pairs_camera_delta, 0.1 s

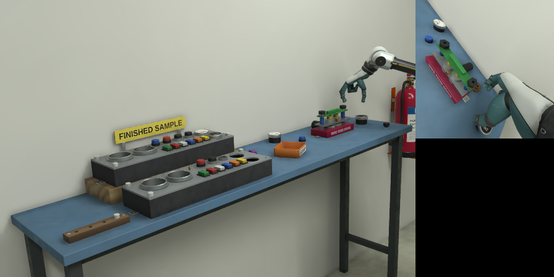R 669 -179 2196, 6 97 25, -89 -6 46, 67, tips 15 5 125, 24 88 125, 7 87 125, -10 40 66, -21 39 60. Base. Camera 535, -6 -97 -24

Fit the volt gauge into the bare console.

position x=+31 y=+6 z=+36 rotation rx=-0.8 ry=-8.7 rz=-2.0 grip=+1 thumb thumb_x=-1 thumb_y=+0 thumb_z=-1 index index_x=+0 index_y=+0 index_z=+0 middle middle_x=+0 middle_y=+0 middle_z=+0 ring ring_x=+0 ring_y=+0 ring_z=-1 little little_x=+0 little_y=+0 little_z=-1 | base forward=+0 left=+0 turn_left=+0.0
